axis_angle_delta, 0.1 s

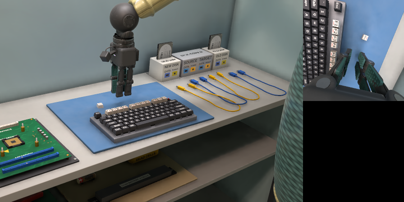R 734 36 71, -1 -1 -100, 96 -29 0, 21. Base. Camera -138 889 616, 59 -68 -43, -73 -68 8

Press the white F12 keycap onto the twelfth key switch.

position: 2.8 4.2 -1.0; rotation: 0.13 -0.28 -0.95 1.6
base: 0.0 0.0 0.0
